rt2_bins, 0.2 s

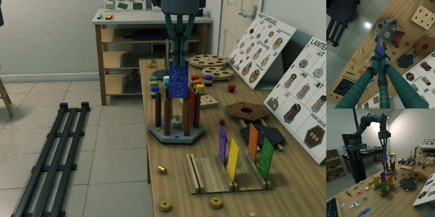R 699 76 1083, 1 0 -100, 15 99 0, 7. Base. Camera 564 -799 1360, 9 90 -43, 99 -10 0

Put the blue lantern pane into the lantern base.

0 128 128 124 128 128 128 255 128 128 128
